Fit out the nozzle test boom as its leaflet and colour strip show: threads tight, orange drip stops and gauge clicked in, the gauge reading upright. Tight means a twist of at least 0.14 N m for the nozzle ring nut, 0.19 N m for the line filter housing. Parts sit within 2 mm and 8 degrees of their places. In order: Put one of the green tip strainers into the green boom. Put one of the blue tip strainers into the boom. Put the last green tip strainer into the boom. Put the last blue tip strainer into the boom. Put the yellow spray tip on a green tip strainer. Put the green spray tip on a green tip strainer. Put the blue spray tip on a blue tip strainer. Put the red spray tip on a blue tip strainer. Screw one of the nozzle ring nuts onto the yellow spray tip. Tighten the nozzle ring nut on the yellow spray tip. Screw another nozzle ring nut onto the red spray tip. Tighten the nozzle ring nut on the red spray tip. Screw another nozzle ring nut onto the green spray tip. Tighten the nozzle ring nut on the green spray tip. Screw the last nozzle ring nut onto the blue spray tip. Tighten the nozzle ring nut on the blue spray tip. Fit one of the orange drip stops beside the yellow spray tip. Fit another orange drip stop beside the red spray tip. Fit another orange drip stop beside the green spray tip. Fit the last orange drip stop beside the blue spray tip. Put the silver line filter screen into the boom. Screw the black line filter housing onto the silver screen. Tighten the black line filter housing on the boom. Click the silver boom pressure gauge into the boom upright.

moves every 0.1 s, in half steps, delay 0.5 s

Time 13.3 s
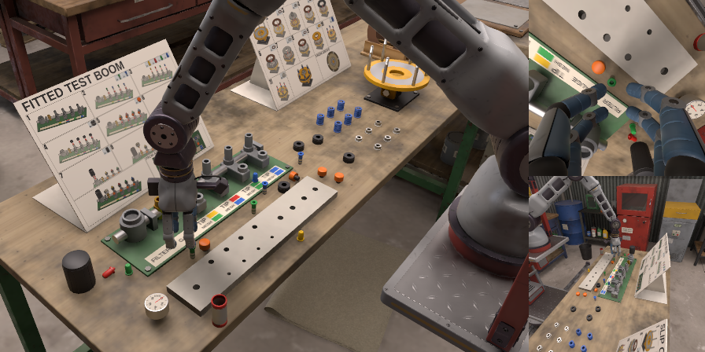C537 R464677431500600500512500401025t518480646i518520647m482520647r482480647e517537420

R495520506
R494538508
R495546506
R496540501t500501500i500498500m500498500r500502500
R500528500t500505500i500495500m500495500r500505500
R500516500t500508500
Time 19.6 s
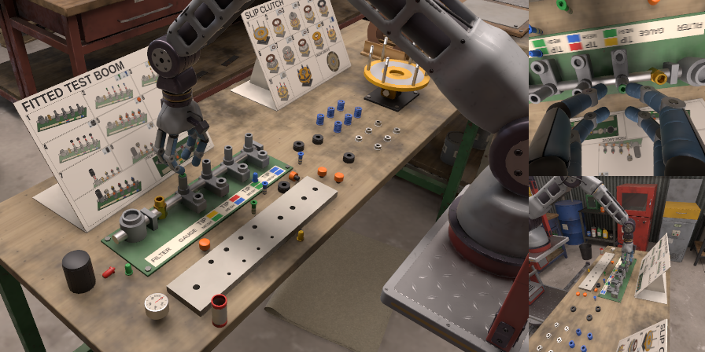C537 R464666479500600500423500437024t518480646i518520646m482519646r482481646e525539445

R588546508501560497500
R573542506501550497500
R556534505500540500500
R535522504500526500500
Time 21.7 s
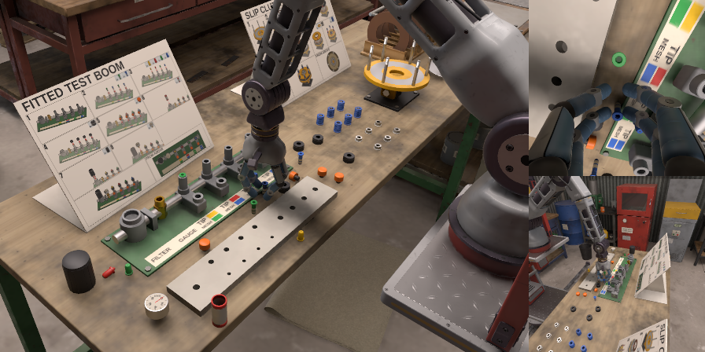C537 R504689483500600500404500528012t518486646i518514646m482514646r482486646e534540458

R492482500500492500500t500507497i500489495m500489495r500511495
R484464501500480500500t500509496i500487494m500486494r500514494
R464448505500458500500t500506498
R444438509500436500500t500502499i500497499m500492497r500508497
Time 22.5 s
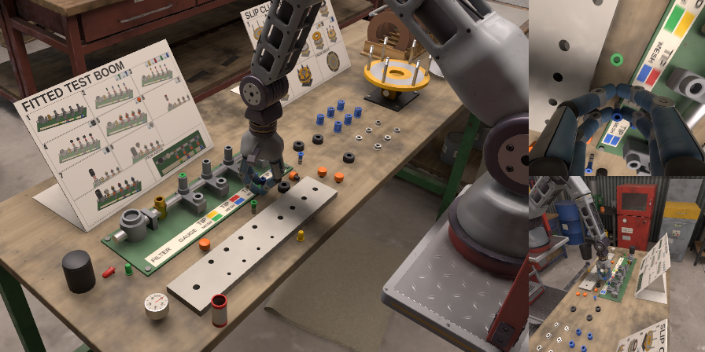C537 R500682483500600500401500512000t518493644i518505644m482511646r482489646e535536455

R440468508500432500500
R454488506500448500500t500498501m500498500
R476500503501470502500r500502499
R492500500m500497499r500503499
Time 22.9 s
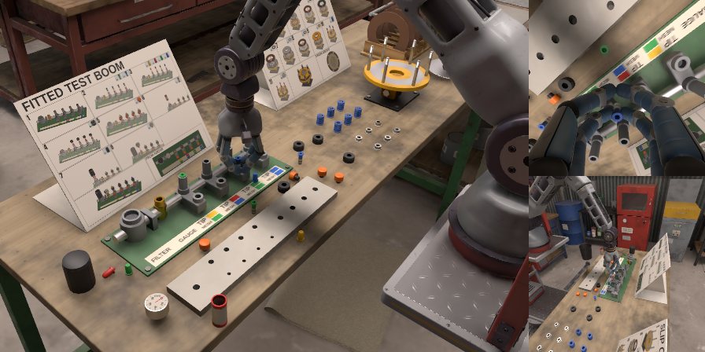C537 R486669485500600500408500460000t518492646i518507645m482511646r482489646e534533450

hold
Rr500503499
hold
Rm500496499r500504499
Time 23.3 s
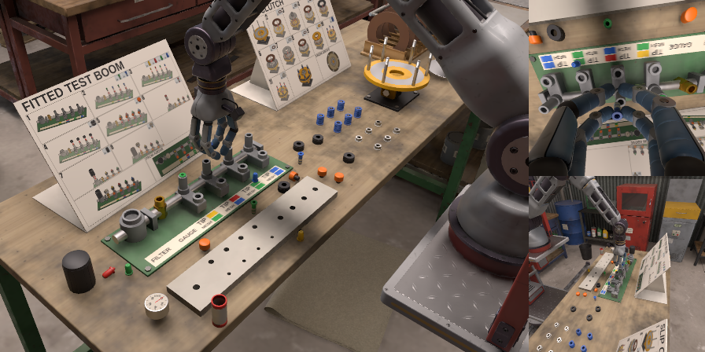C537 R475664486500600500437500423004t518490647i518510647m482512647r482488647e531535449

hold
R503500501
Rm500496498
Rm500495498r500504498
hold
Rr500505498
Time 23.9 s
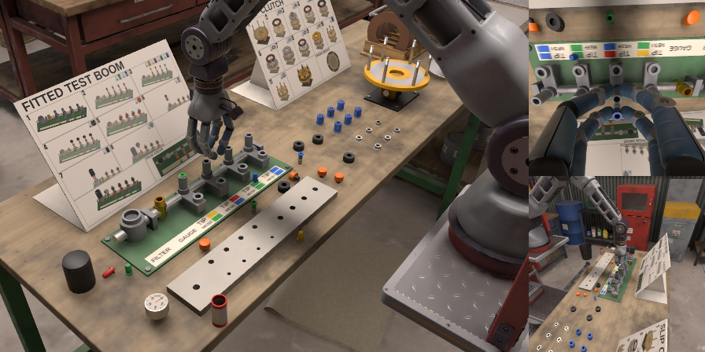C537 R475663487500600500437500422005t518490647i518510647m482512647r482488647e531535449

Rm500495498
Rr500505498
R498504501
R497514499
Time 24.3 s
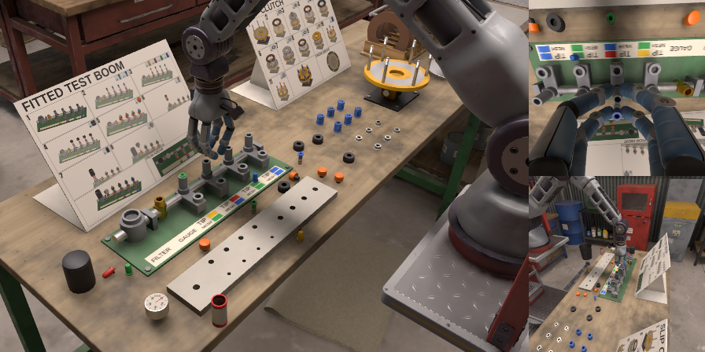C537 R475663487500600500437500422005t518490647i518510647m482511647r482488647e531535449

R497518499r500506498
R499514498
R500512500m500494497
R500514500
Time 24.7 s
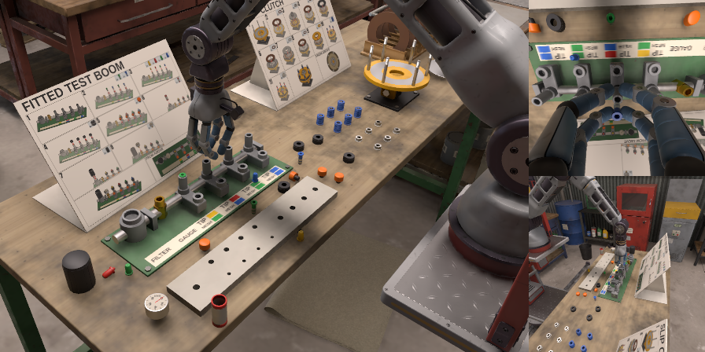C537 R475664487500600500437500422005t518490647i518510647m482511647r482488647e531535449

R501516502
R501516502
R500514500
R500508500r500507497
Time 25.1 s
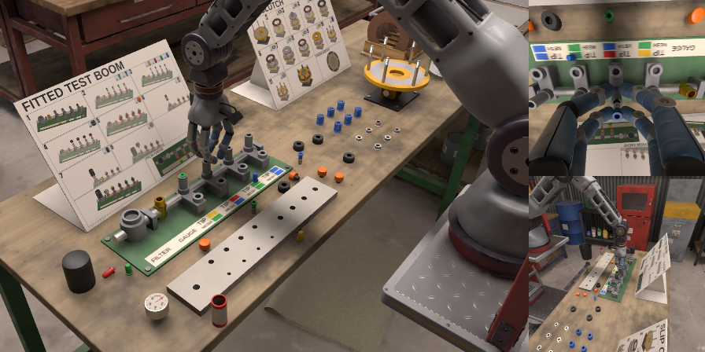C537 R475667487500600500437500422005t518490647i518510647m482511647r482489647e530537450

R500504500
Rm500494498
hold
hold
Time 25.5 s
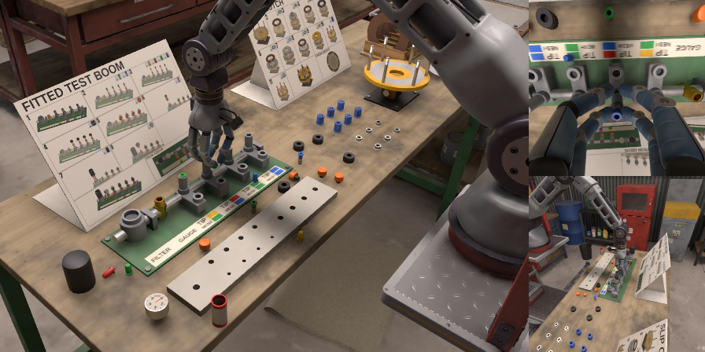C537 R475670487500600500437500422005t518490647i518510647m482511646r482489647e529539451

Rt500498500i500502500m500496498r500505498
Rt500494500i500506500m500500499r500501498
Rt500491500i500509500m500504499r500496498
Rt500492500i500508500m500506499r500493498
Rm500507499r500492499
Ri500503500m500506501r500494501
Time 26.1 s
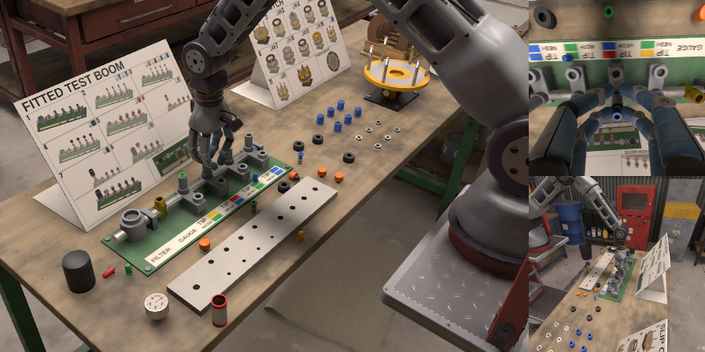C537 R475671487500600500437500422007t518489647i518511647m482511646r482489647e529539451

R501498497r500496502
R512494492
R526494483
R547508469
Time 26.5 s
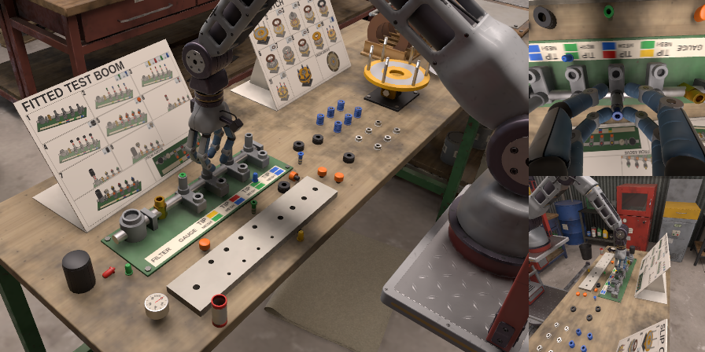C537 R475671487500600500437500422023t518480647i518519647m482517645r482483644e529540451

R563524455
R571536451
R567538454
R552534465
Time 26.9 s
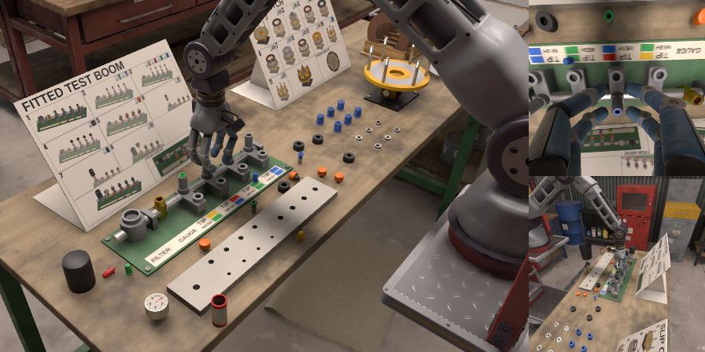C537 R477670485500600501437500422025t518480647i518521647m482520646r482479646e530537450

R533526477497500499500
R516514491
hold
R500500500
